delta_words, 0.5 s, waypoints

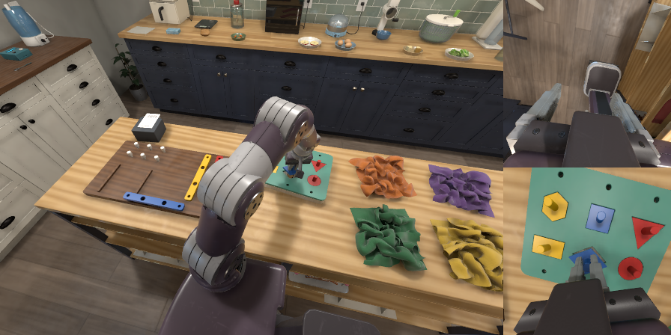R 171 664 537, -2 96 27, 100 1 7, 15. L -416 565 -226, 0 100 0, 21 0 98, 94. Base. Head -78 51. Camera 752, 0 78 62, 100 0 0

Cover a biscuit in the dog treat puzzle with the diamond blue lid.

R right 2 down 8 tipaway 0 close 7 L right 0 tipaway 0 B500500500
